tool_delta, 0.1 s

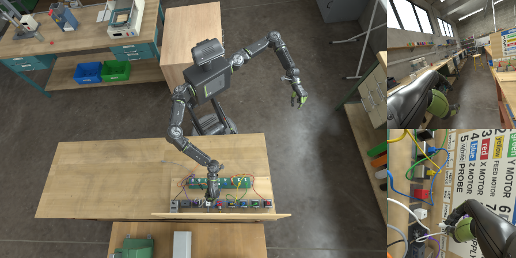R -111 1321 180, -62 71 -34, 56 9 -82, 0, tips 14 37 124, 24 51 125, 7 53 125, -10 43 56, -22 42 51. L 502 1262 743, -15 79 -60, -48 47 74, 20, tips 15 -22 124, 15 -72 125, 7 -44 74, -10 -40 66, -21 -39 59. Base. Camera 1492, -13 89 44, 99 15 0

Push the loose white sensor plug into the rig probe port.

R512517527488495501499t502514495i498494498m499494497r500500500l500500500 L494497496500500502501t500500500i500500500m500500500r500500500l500500500 B500500500
